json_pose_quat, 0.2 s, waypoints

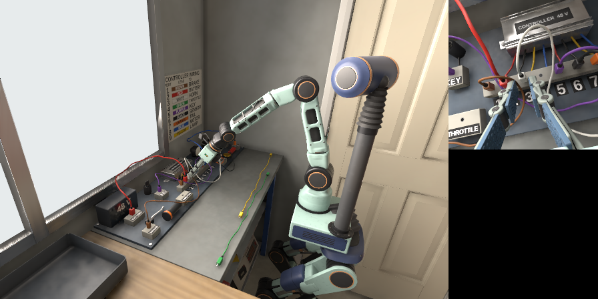R 584 76 83, 58 2 -81, 0 -100 -2, 22. Base. Camera 47 1017 678, 35 -85 -40, -92 -39 3
{"arm": {"position": [0.584, 0.076, 0.083], "rotation": [0.009, -0.952, 0.002, -0.305], "gripper": 0.022}, "base": [0.000, 0.000, 0.000]}

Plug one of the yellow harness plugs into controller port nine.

{"arm": {"position": [0.566, 0.077, 0.118], "rotation": [0.008, -0.957, 0.024, -0.289]}}
